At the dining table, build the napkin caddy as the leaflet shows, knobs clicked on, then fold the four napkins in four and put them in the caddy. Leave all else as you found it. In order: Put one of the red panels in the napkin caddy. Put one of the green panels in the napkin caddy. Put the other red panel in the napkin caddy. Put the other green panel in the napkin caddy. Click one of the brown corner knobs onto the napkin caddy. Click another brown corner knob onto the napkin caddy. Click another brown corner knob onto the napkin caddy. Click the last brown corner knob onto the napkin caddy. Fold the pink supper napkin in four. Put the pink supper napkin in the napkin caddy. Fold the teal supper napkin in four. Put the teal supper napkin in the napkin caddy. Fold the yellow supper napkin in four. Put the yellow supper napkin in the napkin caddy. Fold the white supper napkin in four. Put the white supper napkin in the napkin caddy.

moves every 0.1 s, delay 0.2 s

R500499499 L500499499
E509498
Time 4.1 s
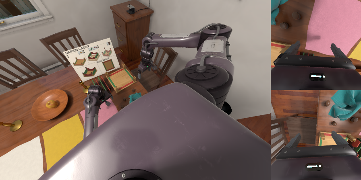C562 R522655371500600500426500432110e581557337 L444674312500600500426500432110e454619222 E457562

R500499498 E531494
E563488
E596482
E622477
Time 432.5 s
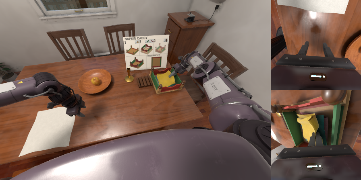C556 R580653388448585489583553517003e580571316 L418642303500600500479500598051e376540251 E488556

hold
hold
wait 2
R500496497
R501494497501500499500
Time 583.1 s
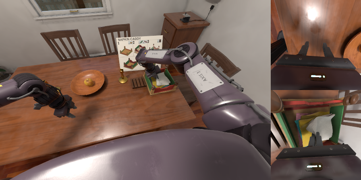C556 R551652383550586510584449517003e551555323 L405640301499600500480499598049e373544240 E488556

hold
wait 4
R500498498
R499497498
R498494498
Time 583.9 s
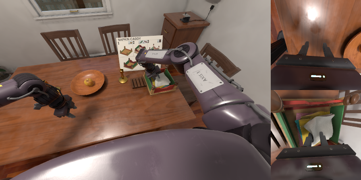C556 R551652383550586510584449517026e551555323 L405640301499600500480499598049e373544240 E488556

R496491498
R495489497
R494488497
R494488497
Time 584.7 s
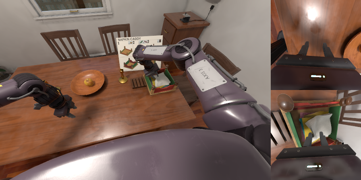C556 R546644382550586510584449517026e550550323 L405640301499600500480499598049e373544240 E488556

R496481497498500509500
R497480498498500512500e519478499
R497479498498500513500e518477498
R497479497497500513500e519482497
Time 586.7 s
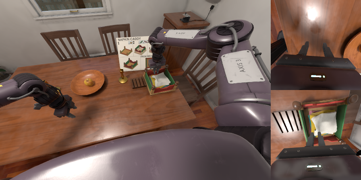C556 R545635380510599502597490520007e575539320 L405640301499600500480499598049e373544240 E488556

R506517498499500506500
R504515498499501504500
R502512499
R500510498500500501504
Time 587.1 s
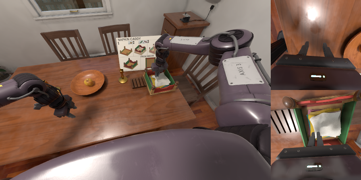C556 R548643380501600500598499520006e579544319 L405640301499600500480499598049e373544240 E488556

R499509498500500501504
R499509498500500500504
R498508498500500500504
R498507498501500500497
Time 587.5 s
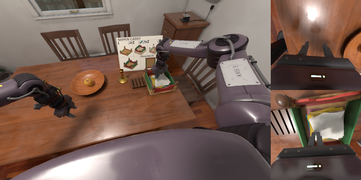C556 R548648380499600499598501519007e579547320 L405640301499600500480499598049e373544240 E488556

R497506498
R497506498
R497505499
R498505499
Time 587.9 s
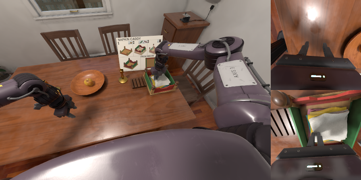C556 R546651380499600500598501520005e578549320 L405640301499600500480499598049e373544240 E488556

R498505498
R499506498
R500505498500500500497
R500504498
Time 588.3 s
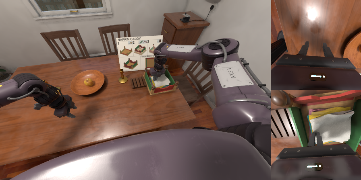C556 R545654380499600500598501520005e577550320 L405640301499600500480499598049e373544240 E488556

R500503499
R500502499500500500509
hold
hold
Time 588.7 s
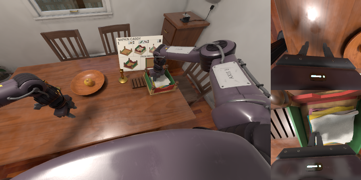C556 R545656379500600500598500519000e576551320 L405640301499600500480499598049e373544240 E488556

hold
hold
hold
hold
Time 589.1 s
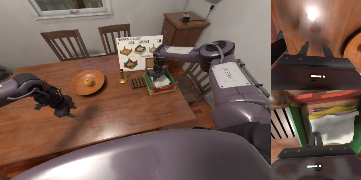C556 R544656379500600500598500520004e576551320 L405640301499600500480499598049e373544240 E488556

R501497499
R501493499
R500488499
R500483499500499500504
R501481499
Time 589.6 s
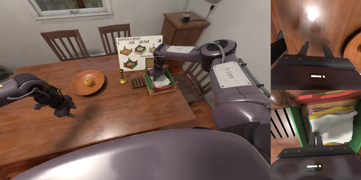C556 R544653379500600500598500520004e576550320 L405640301499600500480499598049e373544240 E488556

R501480498
R501480498
R501478499500500500518
R501475498e499485499
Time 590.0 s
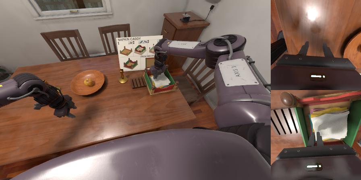C556 R545645379500600500598500520006e579545319 L405640301499600500480499598049e373544240 E488556

R501471498500500500520
R501469498
R501469498500500500517
R501470498
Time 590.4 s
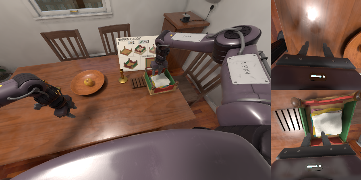C556 R545633379500600500598500520040e581538318 L405640301499600500480499598049e373544240 E488556

R501473498500500500507
R501480498
R501488498
R501494499
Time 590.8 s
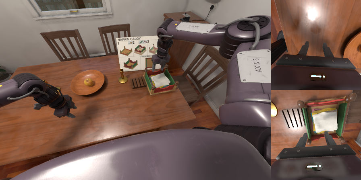C556 R545622379500600500598500521060e582533317 L405640301499600500480499598049e373544240 E488556

hold
hold
hold
hold
hold
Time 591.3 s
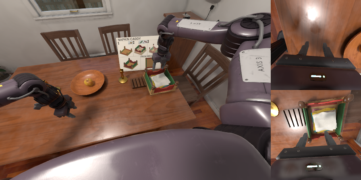C556 R545620379500600500598500520060e582532316 L405640301499600500480499598049e373544240 E488556

R500500498
hold
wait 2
R502500494
R504500488
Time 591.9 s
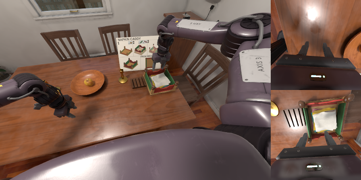C556 R545620379500600500598500520060e582532316 L405640301499600500480499598049e373544240 E488556

R508499479
R511499470
R513499466
R514499464
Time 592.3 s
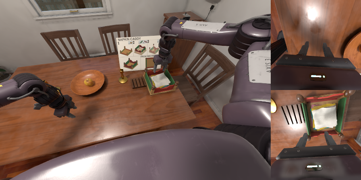C556 R548620370500600500598500520060e591532312 L405640301499600500480499598049e373544240 E488556

R514500463e525500483
R513499464
R513499464
R513500464
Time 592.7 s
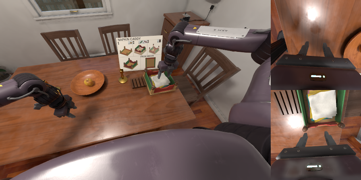C556 R553620355500600500598500520060e604532304 L405640301499600500480499598049e373544241 E488556

R513500464
R513499464
R512499466
R511500469
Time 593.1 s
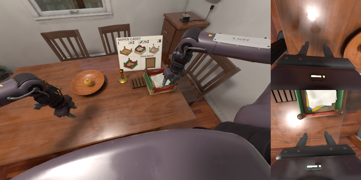C556 R559620339500600500598500520060e615536293 L405640301499600500480499598049e373544241 E488556

R508500476
R506500485
R503500493
hold
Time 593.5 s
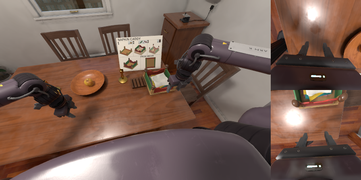C556 R562620329500600500598500520060e620540286 L405640302499600500480499598049e373544241 E488556

R500499499
hold
hold
hold
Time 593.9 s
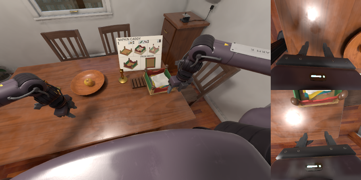C556 R563620329500600500598500520060e621540286 L405640301499600500480499598049e373544241 E488556

hold
hold
hold
hold
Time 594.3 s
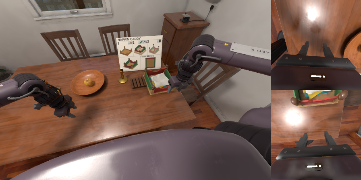C556 R563620329500600500598500520060e621540286 L405640301499600500480499598049e373544241 E488556

hold
hold
hold
hold
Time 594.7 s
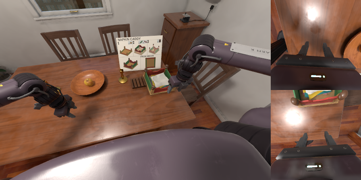C556 R563620329500600500598500520060e621540286 L405640301499600500480499598049e373544241 E488556

done
